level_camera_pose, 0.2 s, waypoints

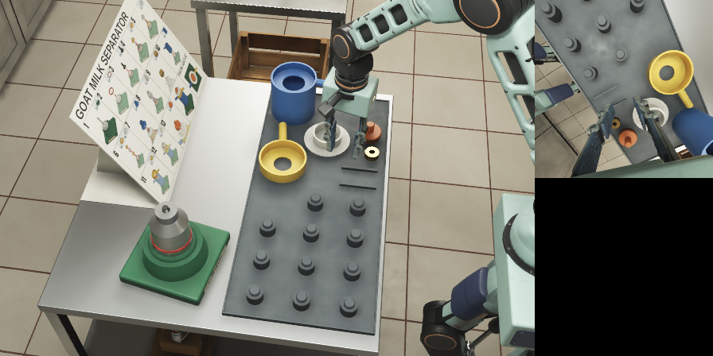R 145 1068 955, 0 100 -1, -92 0 40, 43. Base. Camera 2028, -1 78 63, 100 2 0
R536767489500600499408500540043 B500500500

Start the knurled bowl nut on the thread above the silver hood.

R546769496500600500405500532043
